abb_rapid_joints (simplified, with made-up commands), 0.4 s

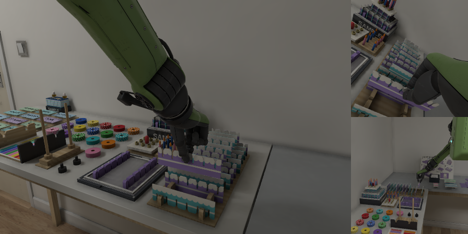R joints -45 70 82 2 77, 310 -560 122, 10 -2 -99, 98 -17 11, 0, tips 15 40 125, 16 53 126, 6 44 66, -10 41 59. Torso joints 934. Base. Camera -161 -729 367, 88 37 -29, 39 -92 0
MoveAbsJ [-44.9,69.6,81.5,1.5,76.5], v10, fine, tool0;
g_MoveTo 0.0;
Set_thumb [15.2,40.0,124.5];
Set_index [16.5,53.4,125.8];
Set_middle [6.3,43.8,66.4];
Set_ring [-9.6,41.2,59.2];
Set_torso [934.3];
Set_base [0.0,0.0,0.0];

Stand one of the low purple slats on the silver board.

MoveAbsJ [-45.0,69.8,81.6,1.5,76.8], v10, fine, tool0;
Set_thumb [16.1,46.7,122.5];
Set_index [17.4,47.6,123.9];
Set_middle [6.2,43.8,66.8];
Set_ring [-9.5,40.7,59.6];
Set_torso [933.3];
